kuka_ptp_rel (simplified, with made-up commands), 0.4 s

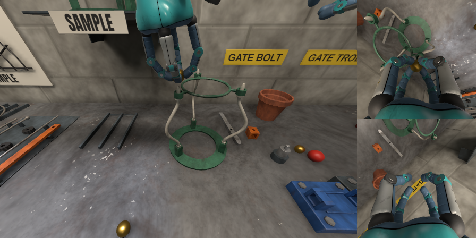R joints 57 77 -37 121 87 -66 42, 473 -241 367, 48 43 -76, 80 15 59, 29, tips 0 -22 123, 21 0 123, 0 21 123, -21 0 123. L joints 81 33 -66 110 -102 85 -89, 400 17 260, 16 -19 -97, -99 0 -17, 17, tips 0 14 121, 15 0 121, 0 -16 123, -15 0 122. Torso joints 582. Base. Head 3 37. Camera 163 4 330, 80 4 -60, 5 -100 0

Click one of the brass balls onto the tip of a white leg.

R: GRIP(29.2)
L: PTP_REL {A1 -0.74, A2 -0.24, A3 -0.72, A4 0.06, A5 -1.03, A6 -0.59, A7 0.12}
L: GRIP(2.1)
